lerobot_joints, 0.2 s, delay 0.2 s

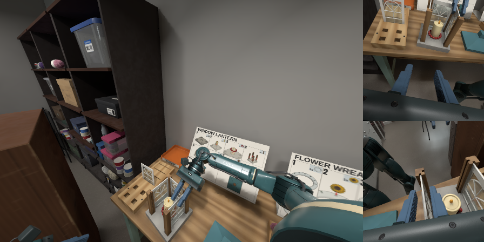R joints 38 49 -46 90 -65 84 -85, 405 -167 156, -29 77 -56, 94 35 0, 25. L joints 29 64 -53 119 -88 34 -41, 402 131 149, 28 -77 -57, -94 -34 -1, 42. Torso joints 465. Base. Head -26 23. Camera 112 -41 629, 83 -41 -39, -44 -90 0
{"right_j1.pos": 38.3, "right_j2.pos": 49.3, "right_j3.pos": -45.9, "right_j4.pos": 90.3, "right_j5.pos": -65.4, "right_j6.pos": 84.1, "right_j7.pos": -85.1, "right_grip.pos": 23, "left_j1.pos": 28.7, "left_j2.pos": 64.2, "left_j3.pos": -53.4, "left_j4.pos": 118.8, "left_j5.pos": -87.8, "left_j6.pos": 34.4, "left_j7.pos": -41.1, "left_grip.pos": 38, "t1.pos": 464.5, "forward.pos": 0.0, "left.pos": 0.0, "turn_left.pos": 0.0, "pan.pos": -26.4, "tilt.pos": 22.9}

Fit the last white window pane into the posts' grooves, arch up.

{"right_j1.pos": 41.7, "right_j2.pos": 49.8, "right_j3.pos": -45.0, "right_j4.pos": 92.7, "right_j5.pos": -68.2, "right_j6.pos": 78.6, "right_j7.pos": -73.6, "right_grip.pos": 23, "left_j1.pos": 28.7, "left_j2.pos": 64.2, "left_j3.pos": -53.4, "left_j4.pos": 118.8, "left_j5.pos": -87.8, "left_j6.pos": 34.4, "left_j7.pos": -41.1, "left_grip.pos": 38, "t1.pos": 464.5, "forward.pos": -0.1, "left.pos": 0.1, "turn_left.pos": 0.0, "pan.pos": -26.4, "tilt.pos": 22.9}
